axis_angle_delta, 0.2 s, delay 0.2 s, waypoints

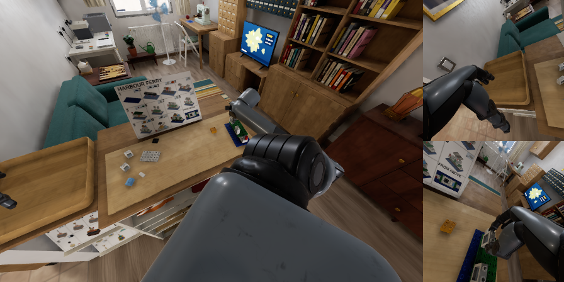R 314 -647 119, 2 0 -100, 64 -77 2, 15, tips 17 23 123, 25 65 125, 6 45 64, -14 43 56. L 597 107 312, 0 0 -100, -100 0 0, 96, tips 17 13 122, 29 -106 123, 6 -107 125, -18 -107 121. Base. Head -58 51. Camera 91 -65 657, 34 -53 -78, -85 -53 0

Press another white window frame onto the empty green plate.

right position: 0.0 -0.3 -0.8; rotation: -0.77 0.57 -0.28 0.4; gripper: 0.1; thumb: 0.3 1.5 -0.3; index: -0.1 -1.5 -0.5; middle: 0.0 0.0 0.1; ring: 0.0 0.0 0.0
left position: 0.0 0.1 0.0
base: 0.0 0.0 0.0
